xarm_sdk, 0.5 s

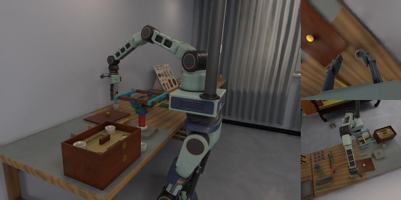R 652 -155 886, 0 0 -100, 84 -54 0, 68. Base. Camera -245 1054 1273, 43 -87 -25, -89 -45 3
arm.set_servo_cartesian([652.0, -154.6, 886.1, -180.0, -0.3, 57.3])
arm.set_gripper_position(418)
base.move(0.0, 0.0, 0.0)

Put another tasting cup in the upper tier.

arm.set_servo_cartesian([668.9, -198.8, 878.0, -180.4, 0.3, 57.3])
base.move(-0.1, 0.2, 0.0)
